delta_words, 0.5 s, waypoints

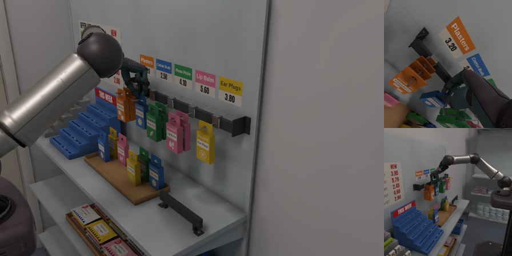R -177 354 1181, 23 96 -16, 74 -7 67, 0, tips 15 39 124, 24 53 125, 6 53 125, -10 43 56, -22 42 51. Base. Camera 642, 0 37 93, 100 -1 0

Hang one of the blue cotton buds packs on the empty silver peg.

R right 3 away 2 tipaway 0 open 6t500497500i500505500m500505500r500499501l500500501
